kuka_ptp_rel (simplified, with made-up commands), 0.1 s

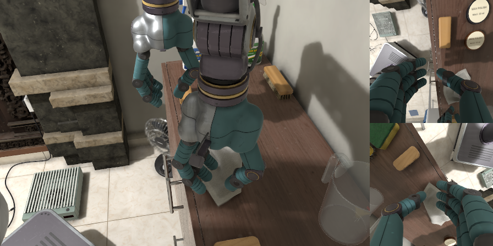R joints 51 33 16 120 -62 28 -83, 466 -513 89, 1 0 -100, -18 98 -1, 30, tips 0 -31 232, 37 28 234, 0 28 234, -37 28 235. L joints -73 92 -67 85 67 63 125, 617 -253 130, 0 1 -100, 62 -79 -1, 30, tips 0 31 232, 37 -28 235, 0 -28 235, -37 -28 234. Torso joints 200. Camera 97 -714 631, 58 46 -67, 59 -81 -4

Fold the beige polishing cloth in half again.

R: PTP_REL {A1 0.58, A2 0.19, A3 0.56, A4 0.21, A5 -0.85, A6 0.09, A7 -3.32}
R: GRIP(30.8)
L: PTP_REL {A1 -0.29, A2 -0.26, A3 1.43, A4 -0.56, A5 -0.91, A6 -1.00, A7 2.49}
L: GRIP(30.5)
